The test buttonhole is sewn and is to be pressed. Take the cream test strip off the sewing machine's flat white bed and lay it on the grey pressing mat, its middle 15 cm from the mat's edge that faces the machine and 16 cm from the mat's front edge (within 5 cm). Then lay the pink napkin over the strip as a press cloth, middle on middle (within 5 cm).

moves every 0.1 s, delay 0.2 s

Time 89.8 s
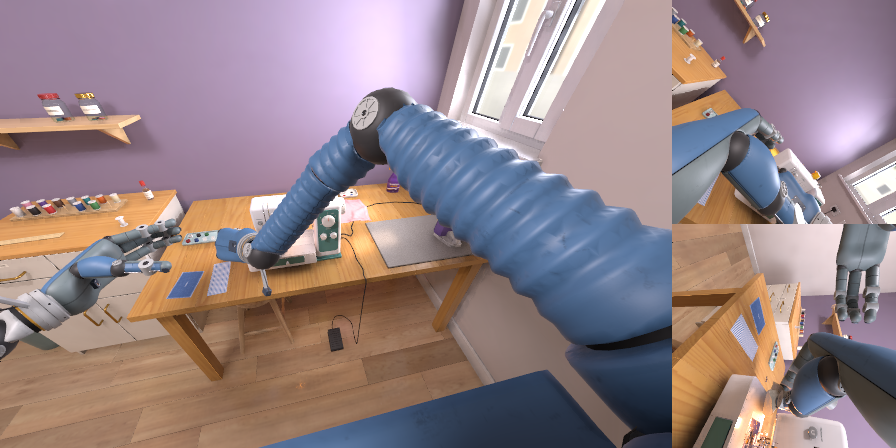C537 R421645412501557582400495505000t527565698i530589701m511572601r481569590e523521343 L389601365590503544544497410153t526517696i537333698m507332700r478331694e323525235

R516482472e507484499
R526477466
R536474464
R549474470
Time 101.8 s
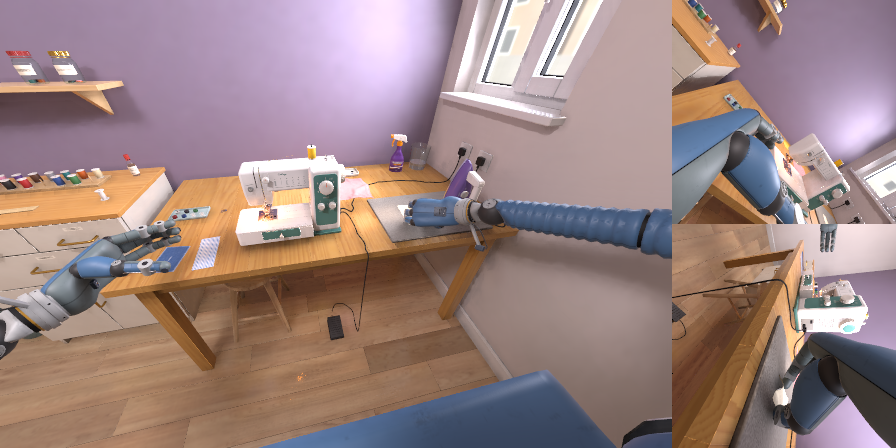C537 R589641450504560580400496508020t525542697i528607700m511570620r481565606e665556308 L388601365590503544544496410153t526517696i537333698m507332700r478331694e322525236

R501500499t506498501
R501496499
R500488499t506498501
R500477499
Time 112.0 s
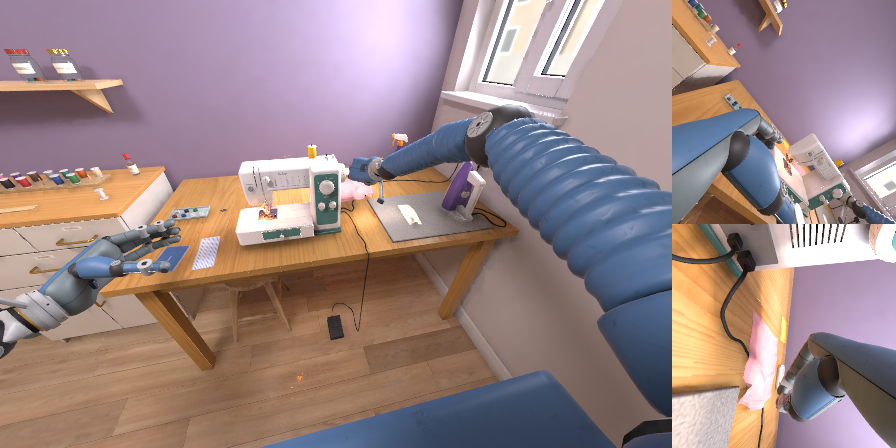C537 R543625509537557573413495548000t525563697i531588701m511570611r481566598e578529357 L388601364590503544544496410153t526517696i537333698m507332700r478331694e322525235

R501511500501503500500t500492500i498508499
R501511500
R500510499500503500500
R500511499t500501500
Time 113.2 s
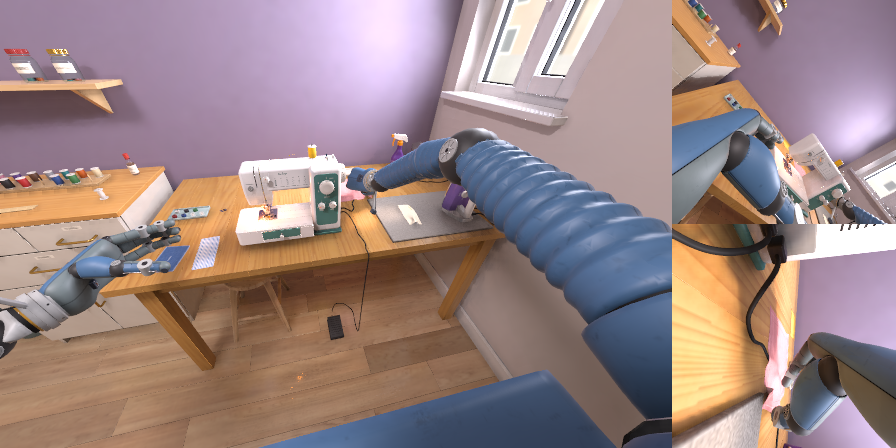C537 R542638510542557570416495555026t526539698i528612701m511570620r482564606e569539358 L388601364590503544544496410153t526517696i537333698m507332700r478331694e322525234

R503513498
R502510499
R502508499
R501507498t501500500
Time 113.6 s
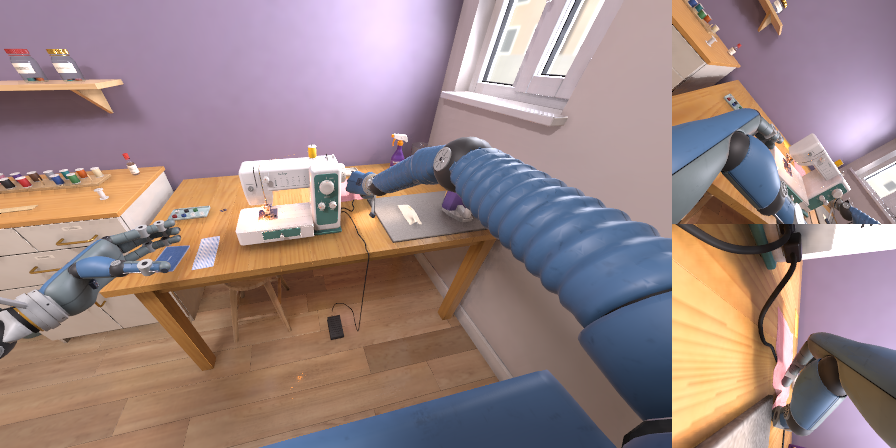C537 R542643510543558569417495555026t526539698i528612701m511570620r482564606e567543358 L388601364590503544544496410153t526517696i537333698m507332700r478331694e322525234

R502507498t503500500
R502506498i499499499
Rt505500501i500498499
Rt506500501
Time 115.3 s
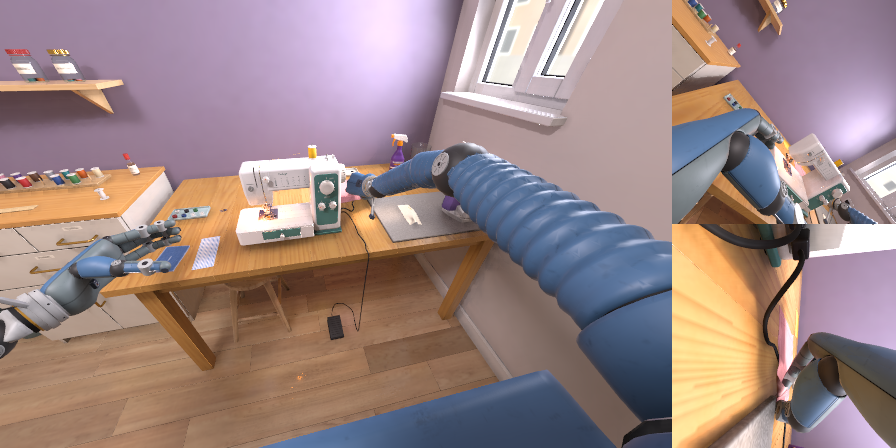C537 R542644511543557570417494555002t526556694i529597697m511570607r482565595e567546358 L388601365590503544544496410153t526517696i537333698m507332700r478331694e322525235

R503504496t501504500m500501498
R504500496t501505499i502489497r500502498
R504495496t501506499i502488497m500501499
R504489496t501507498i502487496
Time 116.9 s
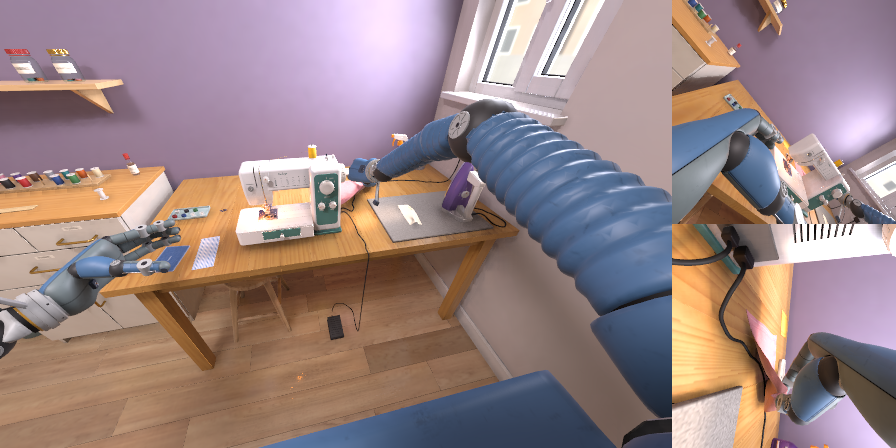C537 R544625509543557570417495555000t527563695i530588698m512572601r481569589e569526356 L388601364590503544544496410153t526517696i537333698m507332700r478331694e322525235

Rt500504499
Rt500505499i501493498m500500501
hold
hold
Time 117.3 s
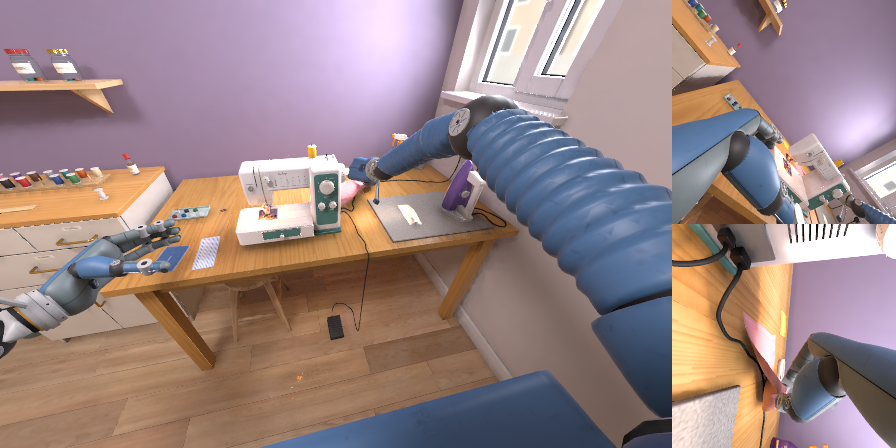C537 R544625508543557570417495555000t527563696i531589699m512572600r481569589e569525356 L388601364590503544544496410153t526517696i537333698m507332700r478331694e322525235

Rt500506498i501492497
hold
hold
Ri501492498
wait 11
R507498495
R512497491
R521496484e522494499
R529496478t500509497i501490496
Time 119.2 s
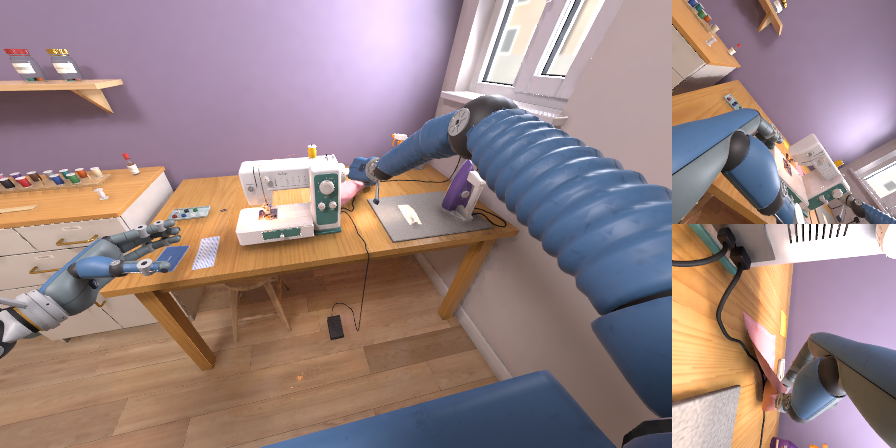C537 R544625508543557570417495555000t527563697i530588699m512572601r481569589e569525356 L388601364590503544544496410153t526517696i537333698m507332700r478331694e322525234

R538496472t501511497i502488496
R544495468t501514496i502485495
R547495465t501516495i503483494 L501498499
R549495464t502519493i504480492
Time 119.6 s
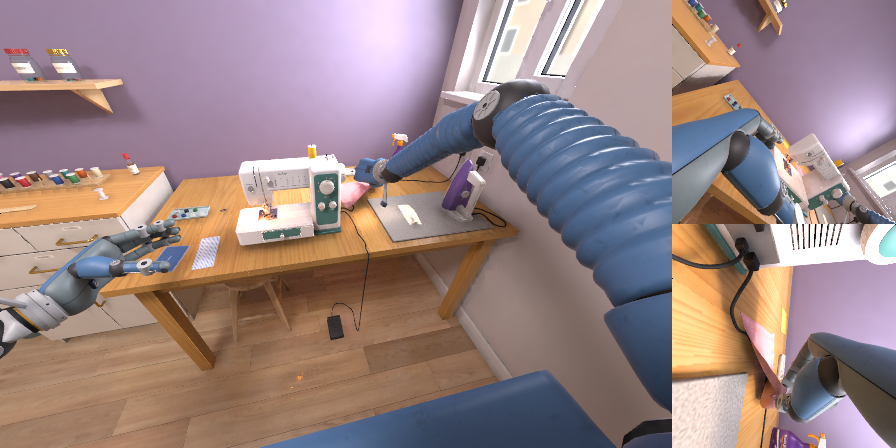C537 R552624502543556570417495555000t527563697i530588699m512572601r481569589e579518354 L388601364590503544544497410153t526517696i537333698m507332700r478331694e322525234

R549496462499498500500t502520493i504479492e555488485
R549496461498497500500e561492481
R547497460498494500500e568498477
R545498460498492500500
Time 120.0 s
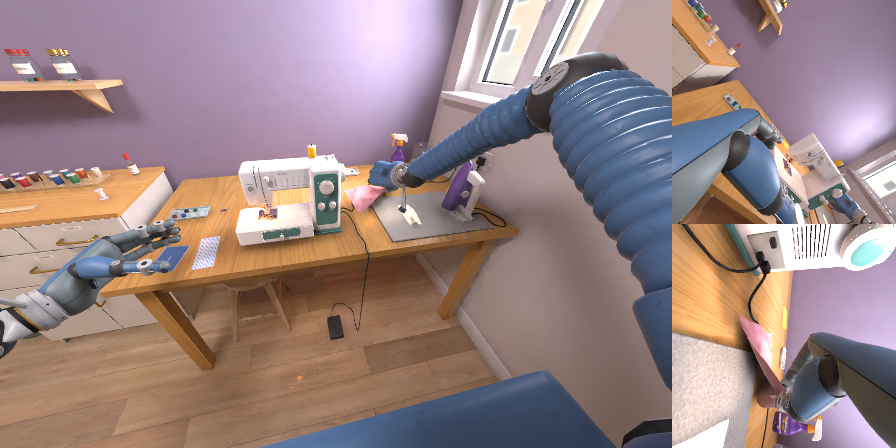C537 R565622492543556571416494555000t528563697i531588699m512572601r481569589e598511350 L388601364590503544544497410153t526517696i537333698m507332700r478331694e322525235

R542499459499490500500
R540501459499489500500
R537504461499489500500
R534507464499491501500
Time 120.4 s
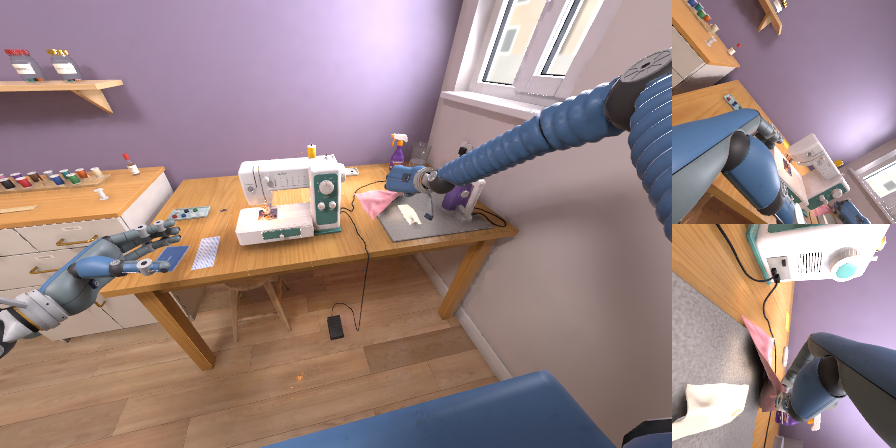C537 R580621477537557574412495547000t528563697i531588700m512572601r481569589e622509340 L388600365590503544544497410153t526517696i537333698m507332700r478331694e322525235

R530510468499493501500
R526513470 L500498499
R522516472
R520518473500499500500e523521484
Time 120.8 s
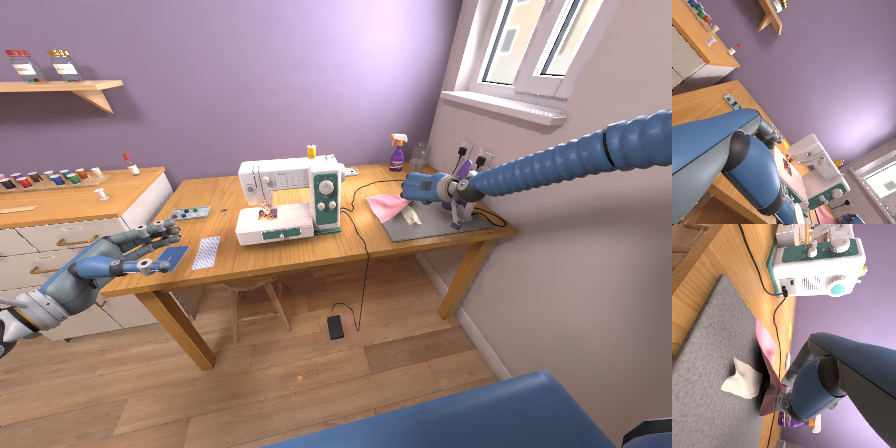C537 R591623466528557577407495537000t528563697i531588700m512572601r481569589e643516328 L388600365590503544544497410153t526517696i537333698m507332700r478331694e322525235

R519520474e520521486
R519521475e518521487
R516519479t501517494i502481493e514517489
R513516483t500511497i501487496m500500499r500501500e510516493
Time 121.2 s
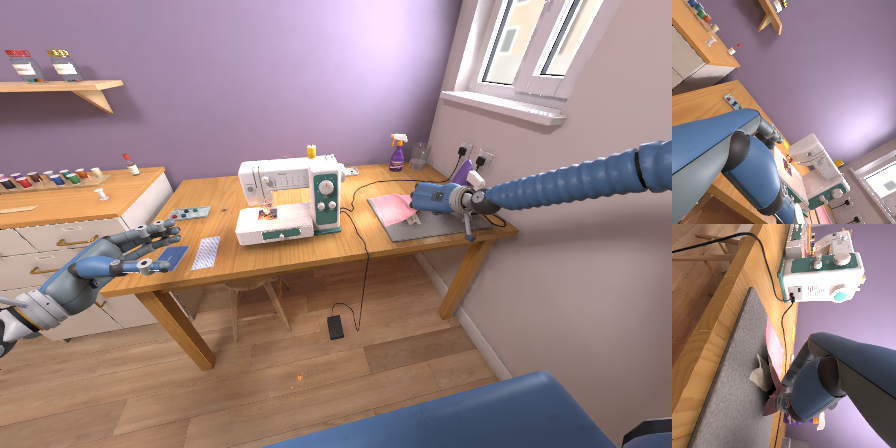C537 R597630457526557578407495535000t528563697i531588700m512572601r481569589e653522320 L388600365590503544544496410153t526517696i537333698m507332700r478331694e322525235

R509515488t500508498i501490497e506515497
R507514491i501491497e503514500
R505512493e501513502
R505510494499500500500
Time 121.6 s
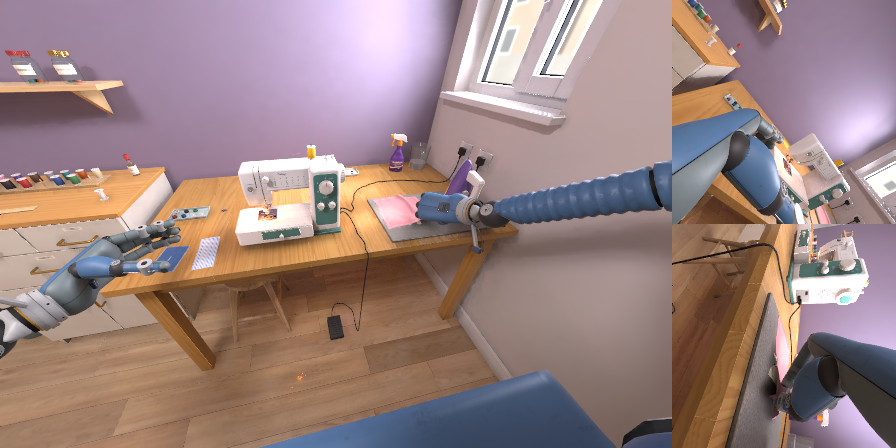C537 R602636451526557578407495535000t527563697i530588700m512572600r481570589e658527316 L388601365590503544544496410153t526517696i537333698m507332700r478331694e321525236

R503506496m499500501r500499500
hold
Rt501510497i502489497
Rt501512496i502487495
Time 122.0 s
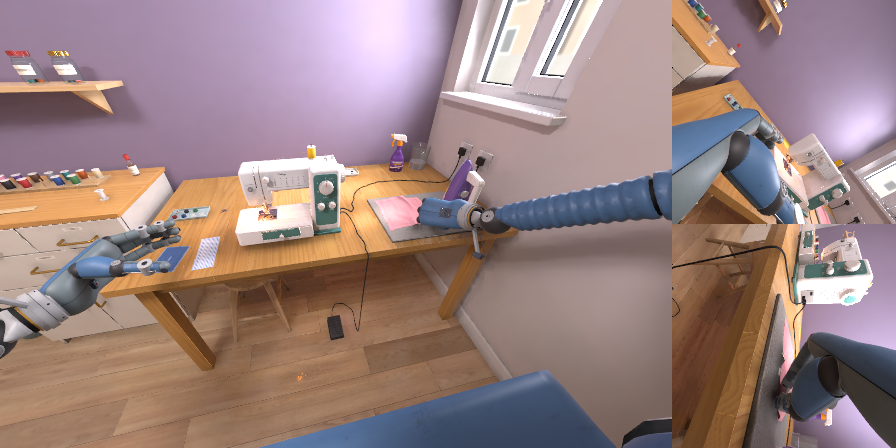C537 R604640449526557578407495535000t527563697i530588700m512572600r481570589e659530315 L388601365590503544544496410153t526517696i537333698m507332700r478331694e321525236

Rt501515495i503484494
Rt501518494i503482493
Rt502520493i504480492
Rt502522492i504477491
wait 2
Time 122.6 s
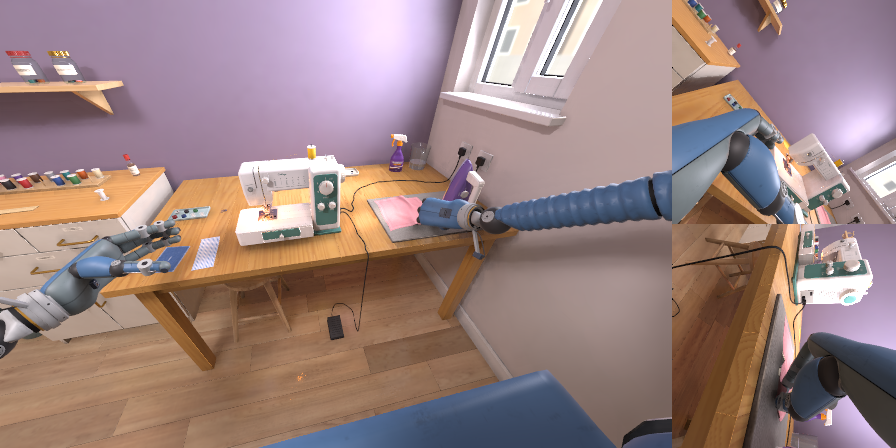C537 R604640450526557578407495535000t527563697i530588700m511572601r481569589e660531315 L388601365590503544544496410153t526517696i537333698m507332700r478331694e322525236

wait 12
R501501497
R502500494
R503499490
R504499487
R505499485
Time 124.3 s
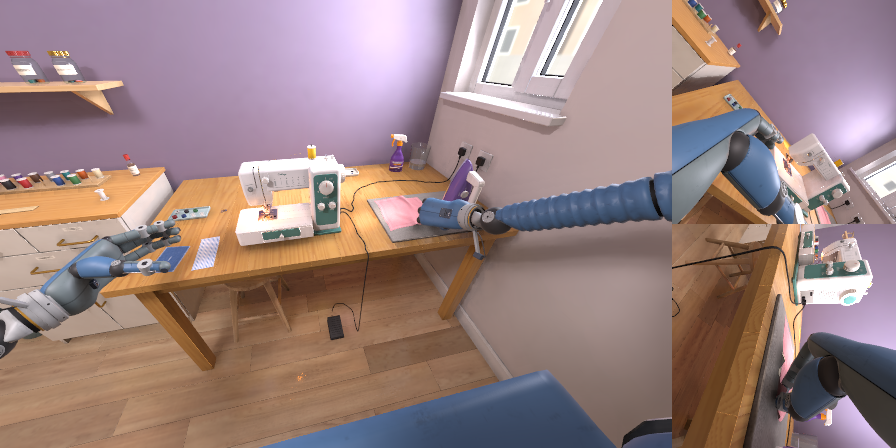C537 R604640449526557578407495535000t527563697i530588700m511572601r481569589e660531315 L388601365590503544544496410153t526517696i537333698m507332700r478331694e322525236

R506500486
R505502488
R503502492
hold
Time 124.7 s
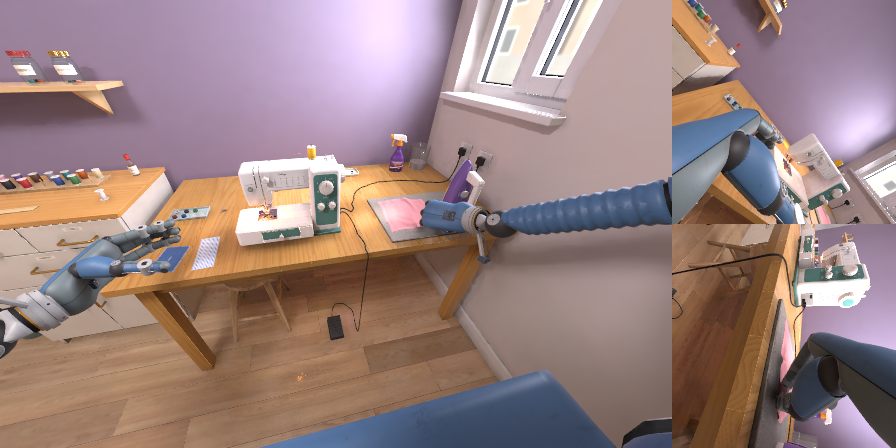C537 R605640445526557578407495535000t527563697i530588700m511572601r481569589e662530312 L388601365590503544544497410153t526517696i537333698m507332700r478331694e321525236

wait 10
Rt501517494i503482493m500499502r500499502
Rt500500498i500499498m500497506r500498508
Rt500484500i499512499m500500510r500496511
Rt500479501i499513500m500499514r500499509
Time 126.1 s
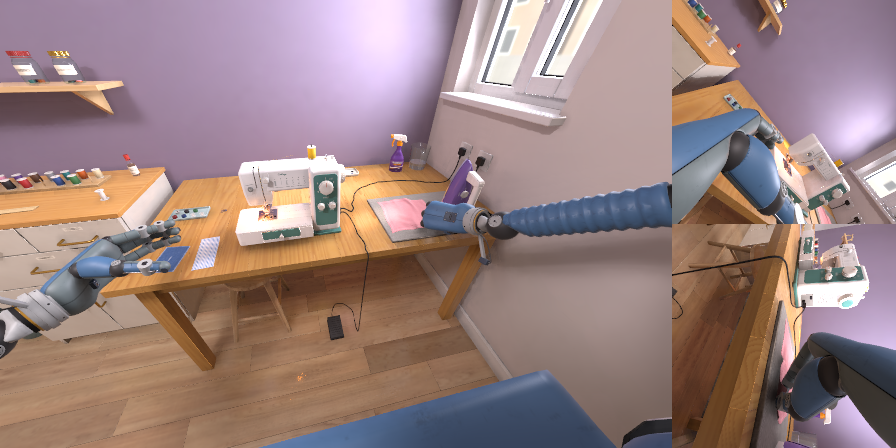C537 R606640444526557578407494535000t527563697i530588700m511572602r481568590e663531310 L388601365590503544544496410153t526517696i537333698m507332700r478331694e322525236

Rt499479502i497522501r500499509
Rt501485501i497519501m500498506
Rt502490501i497515501m500500503r500499504
Rt503493501i499501501
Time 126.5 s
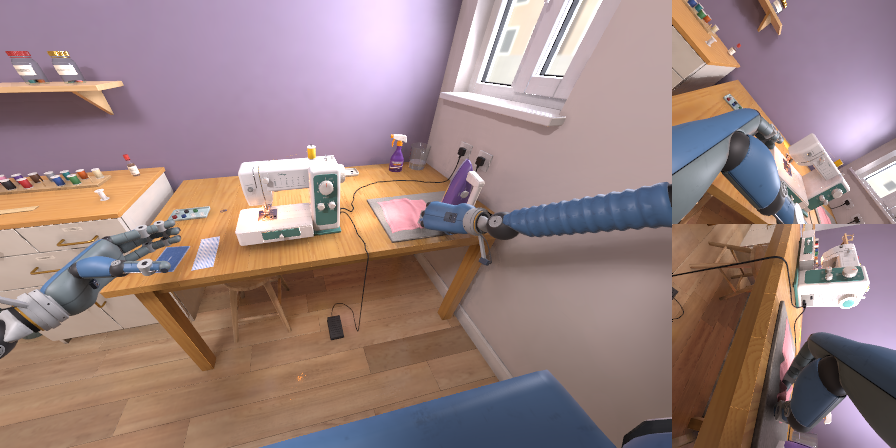C537 R606641444526557578407495535014t525546697i529601699m511570617r482566602e663531310 L388601365590503544544497410153t526517696i537333698m507332700r478331694e322525236

R501496498t504495501i500495500
R501491498t505497501i501493500
R501482498
R501473498t504497500i500501500
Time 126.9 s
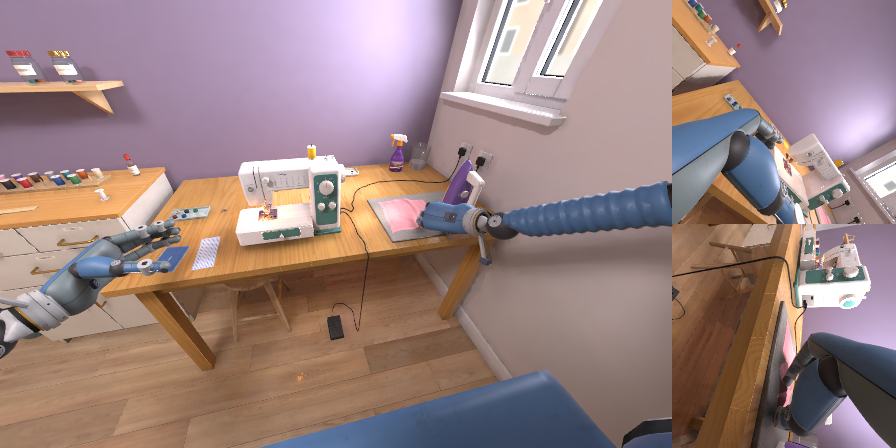C537 R606641444526557578406495535027t524539698i527613700m511570619r482565606e663530311 L388601365590503544544496410153t526517696i537333698m507332700r478331694e322525236

R500464496t500494500i499509500
R500460493t498496500
R501458488e503473485
R502458483e503473483
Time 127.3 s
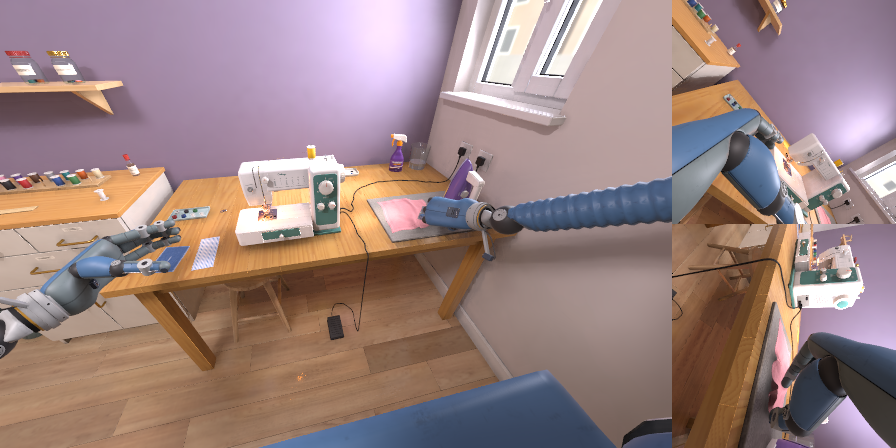C537 R606634443526557578406495535031t529534698i527612700m511570620r482565606e664526308 L388601365590503544544497410153t526517696i537333698m507332700r478331694e321525236

R502458479e503470480
R502458476
R502459475
R503460475
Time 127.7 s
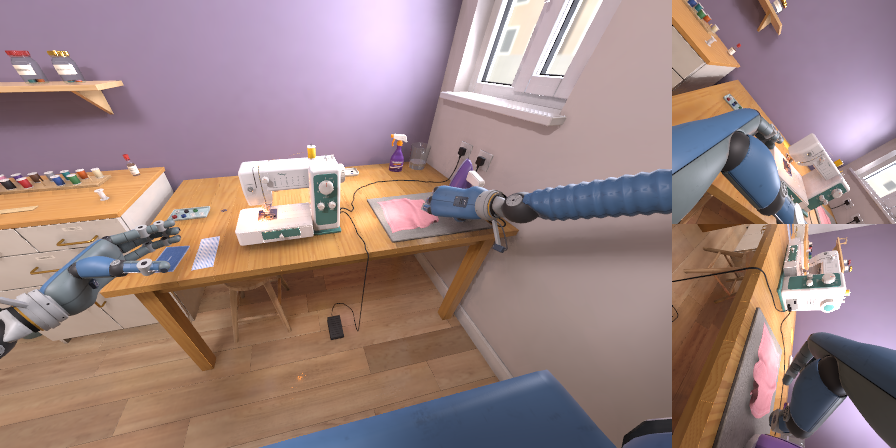C537 R606621438525557578406494534036t527532698i527618700m511570620r482565606e667518300 L388600365590503544544497410153t526517696i537333698m507332700r478331694e321525236

R503461477
R503465480
R503472484
R503481489
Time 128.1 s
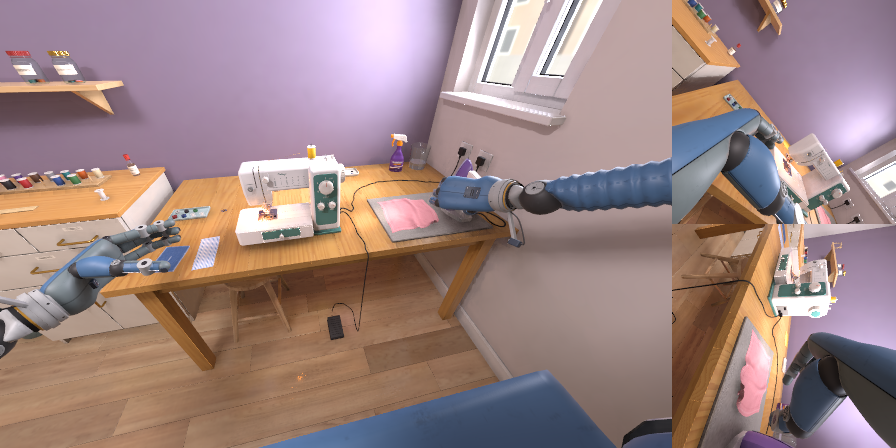C537 R606610431525557578406494534036t527532698i527618700m511570620r482565606e668508291 L388600365590503544544497410153t526517696i537333698m507332700r478331694e321525236

R502489493
hold
hold
hold
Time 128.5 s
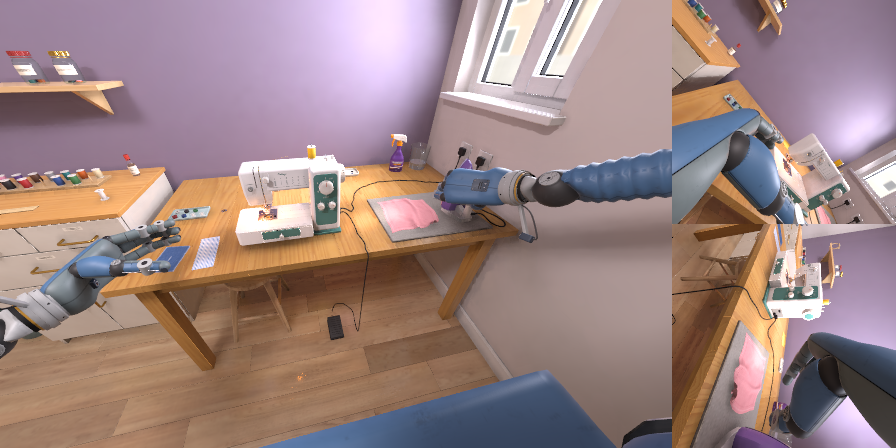C537 R607601426525557578406494535036t527532698i527618700m511570620r482565606e667501286 L388600365590503544544497410153t526517696i537333698m507332700r478331694e322525236

hold
hold
hold
R499498499
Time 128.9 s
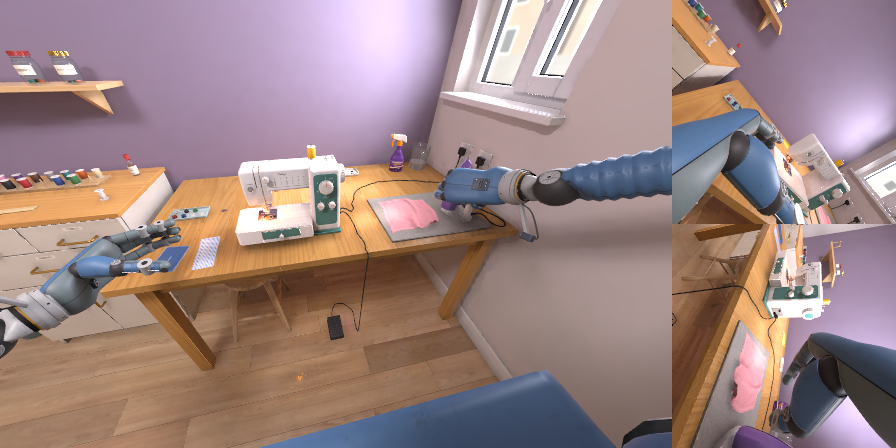C537 R607601426526558578407495535036t527532698i527618700m511570620r482565606e666499287 L388600365590503544544496410153t526517696i537333698m507332700r478331694e321525236

hold
hold
hold
hold
hold
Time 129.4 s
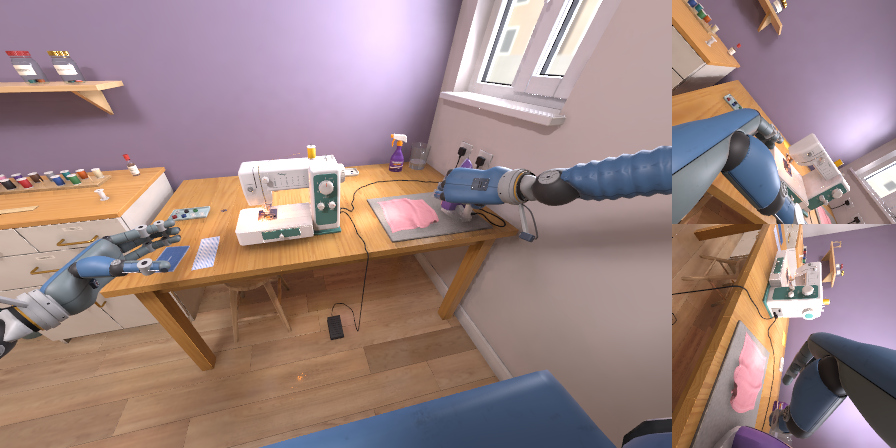C537 R606601426526558577407495535036t527532698i527618700m511570620r482565606e666499287 L388600365590503544544496410153t526517696i537333698m507332700r478331694e321525236

hold
hold
hold
hold
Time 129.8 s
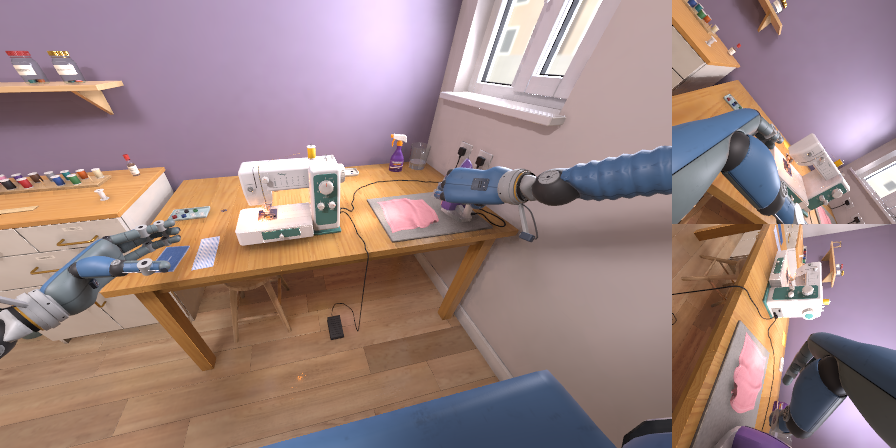C537 R606601426526558577407495535036t527532698i527618700m511570620r482565606e666499287 L388600365590503544544496410153t526517696i537333698m507332700r478331694e321525236

hold
hold
hold
hold
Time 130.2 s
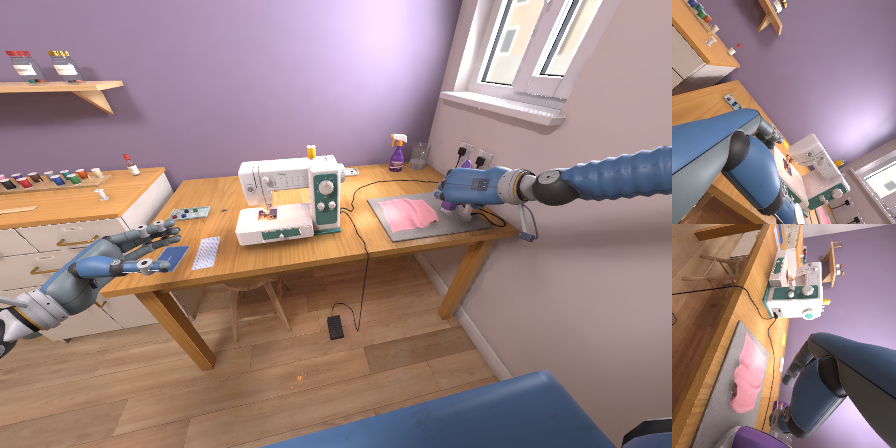C537 R606601426526558577407495535036t527532698i527618700m511570620r482565606e666499287 L388600365590503544544496410153t526517696i537333698m507332700r478331694e321525236

done
